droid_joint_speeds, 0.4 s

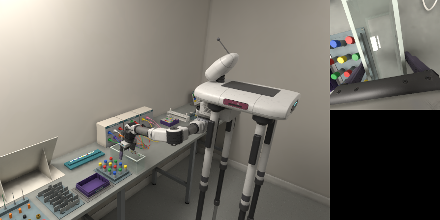R joints -95 96 100 105 89 69 171, 637 343 79, 18 1 -98, -1 -100 -1, 101. Torso joints 674. Base. Camera -398 1359 966, 55 -76 -35, -80 -60 6

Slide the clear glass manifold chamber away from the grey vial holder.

[0.00, 0.00, 0.00, -0.01, -0.01, 0.01, 0.02, 0.45, 0.000, 0.000, 0.000, 0.000]
